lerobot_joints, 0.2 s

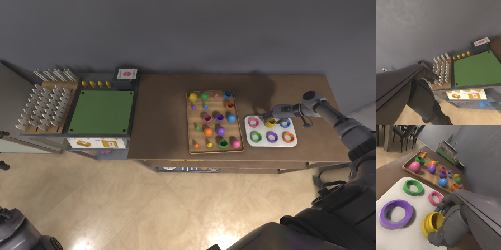R joints -15 62 65 113 -57 -91, 291 -615 43, 1 0 -100, 70 71 0, 44, tips 15 17 125, 23 75 126, 5 76 125, -12 42 56, -28 39 51. L joints 37 28 99 28 -97 4, 594 426 366, 0 0 -100, -100 0 0, 96, tips 15 12 123, 26 -105 124, 5 -106 125, -16 -106 122, -40 -102 103. Torso joints 662. Camera 210 -28 851, 33 -19 -92, -49 -87 0
{"right_j1.pos": -15.5, "right_j2.pos": 61.6, "right_j3.pos": 65.0, "right_j4.pos": 112.6, "right_j5.pos": -57.4, "right_j6.pos": -91.3, "right_grip.pos": 46, "right_thumb_x.pos": 15.2, "right_thumb_y.pos": 16.8, "right_thumb_z.pos": 124.5, "right_index_x.pos": 23.0, "right_index_y.pos": 75.4, "right_index_z.pos": 125.6, "right_middle_x.pos": 5.0, "right_middle_y.pos": 76.2, "right_middle_z.pos": 125.4, "right_ring_x.pos": -11.7, "right_ring_y.pos": 41.9, "right_ring_z.pos": 55.9, "right_little_x.pos": -27.5, "right_little_y.pos": 39.2, "right_little_z.pos": 51.3, "left_j1.pos": 36.9, "left_j2.pos": 28.2, "left_j3.pos": 98.5, "left_j4.pos": 28.5, "left_j5.pos": -97.5, "left_j6.pos": 4.1, "left_grip.pos": 100, "left_thumb_x.pos": 15.0, "left_thumb_y.pos": 12.0, "left_thumb_z.pos": 123.1, "left_index_x.pos": 25.9, "left_index_y.pos": -105.4, "left_index_z.pos": 124.4, "left_middle_x.pos": 5.0, "left_middle_y.pos": -106.2, "left_middle_z.pos": 125.3, "left_ring_x.pos": -16.1, "left_ring_y.pos": -106.3, "left_ring_z.pos": 121.7, "left_little_x.pos": -39.7, "left_little_y.pos": -102.0, "left_little_z.pos": 103.2, "t1.pos": 662.2}

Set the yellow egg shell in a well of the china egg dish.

{"right_j1.pos": -15.2, "right_j2.pos": 61.5, "right_j3.pos": 64.8, "right_j4.pos": 112.2, "right_j5.pos": -57.7, "right_j6.pos": -91.0, "right_grip.pos": 46, "right_thumb_x.pos": 15.2, "right_thumb_y.pos": 16.6, "right_thumb_z.pos": 124.4, "right_index_x.pos": 23.0, "right_index_y.pos": 76.3, "right_index_z.pos": 125.6, "right_middle_x.pos": 5.0, "right_middle_y.pos": 76.3, "right_middle_z.pos": 125.2, "right_ring_x.pos": -11.7, "right_ring_y.pos": 41.4, "right_ring_z.pos": 55.8, "right_little_x.pos": -27.7, "right_little_y.pos": 38.7, "right_little_z.pos": 51.2, "left_j1.pos": 37.0, "left_j2.pos": 28.2, "left_j3.pos": 98.5, "left_j4.pos": 28.5, "left_j5.pos": -97.5, "left_j6.pos": 4.1, "left_grip.pos": 100, "left_thumb_x.pos": 15.0, "left_thumb_y.pos": 11.9, "left_thumb_z.pos": 123.1, "left_index_x.pos": 25.9, "left_index_y.pos": -105.4, "left_index_z.pos": 124.4, "left_middle_x.pos": 5.0, "left_middle_y.pos": -106.2, "left_middle_z.pos": 125.3, "left_ring_x.pos": -16.1, "left_ring_y.pos": -106.3, "left_ring_z.pos": 121.7, "left_little_x.pos": -39.7, "left_little_y.pos": -102.0, "left_little_z.pos": 103.2, "t1.pos": 662.2}
